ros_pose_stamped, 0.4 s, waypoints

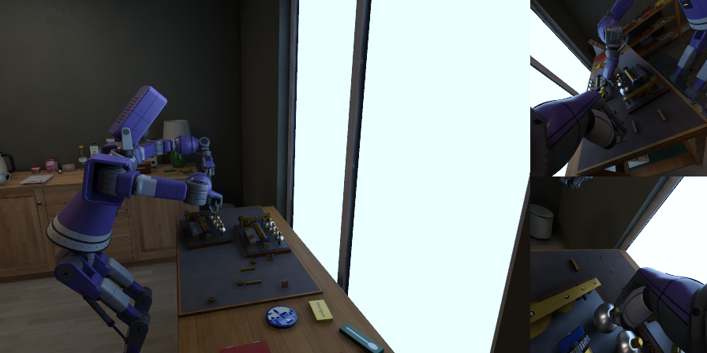R 480 152 104, 2 1 -100, 87 49 2, 2, tips 16 35 124, 16 58 125, 7 45 63, -10 43 56. L 473 432 205, 0 0 -100, -17 99 0, 0, tips 15 -41 124, 23 -50 125, 6 -50 125, -10 -41 61. Base. Camera 317 -1503 748, 25 93 -27, 97 -26 0
right_pose: {position: {x: 0.4799, y: 0.1516, z: 0.1041}, orientation: {x: 0.506, y: 0.863, z: 0.008, w: 0.007}}
right_gripper: {position: 0.0017}
right_thumb: {thumb_x: 0.0158, thumb_y: 0.0348, thumb_z: 0.1241}
right_index: {index_x: 0.0164, index_y: 0.0585, index_z: 0.1254}
right_middle: {middle_x: 0.0065, middle_y: 0.0446, middle_z: 0.0628}
right_ring: {ring_x: -0.0100, ring_y: 0.0426, ring_z: 0.0560}
left_pose: {position: {x: 0.4733, y: 0.4323, z: 0.2046}, orientation: {x: -0.086, y: 0.996, z: 0.000, w: 0.001}}
left_gripper: {position: 0.0000}
left_thumb: {thumb_x: 0.0150, thumb_y: -0.0415, thumb_z: 0.1239}
left_index: {index_x: 0.0234, index_y: -0.0502, index_z: 0.1254}
left_middle: {middle_x: 0.0063, middle_y: -0.0500, middle_z: 0.1248}
left_ring: {ring_x: -0.0099, ring_y: -0.0410, ring_z: 0.0606}
base: {forward: 0.0000, left: 0.0000, turn_left: 0.000}

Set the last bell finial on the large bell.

right_pose: {position: {x: 0.4799, y: 0.1516, z: 0.1031}, orientation: {x: 0.506, y: 0.863, z: 0.008, w: 0.008}}
right_gripper: {position: 0.0003}
right_thumb: {thumb_x: 0.0163, thumb_y: 0.0368, thumb_z: 0.1231}
right_index: {index_x: 0.0164, index_y: 0.0554, index_z: 0.1244}
right_middle: {middle_x: 0.0065, middle_y: 0.0447, middle_z: 0.0628}
right_ring: {ring_x: -0.0100, ring_y: 0.0427, ring_z: 0.0559}
left_pose: {position: {x: 0.4734, y: 0.4236, z: 0.2027}, orientation: {x: -0.093, y: 0.996, z: 0.000, w: 0.001}}
left_thumb: {thumb_x: 0.0152, thumb_y: -0.0453, thumb_z: 0.1229}
left_index: {index_x: 0.0227, index_y: -0.0477, index_z: 0.1245}
left_middle: {middle_x: 0.0058, middle_y: -0.0481, middle_z: 0.1240}
left_ring: {ring_x: -0.0099, ring_y: -0.0411, ring_z: 0.0606}
base: {forward: 0.0000, left: 0.0001, turn_left: 0.000}
